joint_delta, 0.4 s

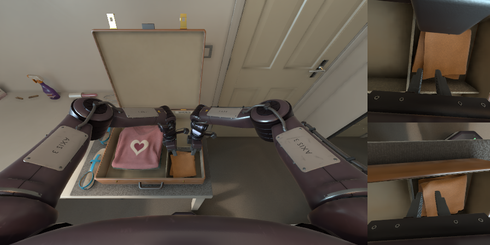R joints 76 5 -124 54 -53 21 53, 498 -51 94, -19 13 -97, -98 -6 19, 26. L joints 77 7 -125 58 -50 20 62, 493 50 94, -18 -15 -97, -98 -6 19, 25. Torso joints 902. Base. Head 0 52. Camera 134 0 826, 62 0 -79, 0 -100 0

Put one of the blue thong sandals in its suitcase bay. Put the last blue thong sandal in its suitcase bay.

R587584532689491420575500 L591567520668487433552500 T499 B500500500 E500500
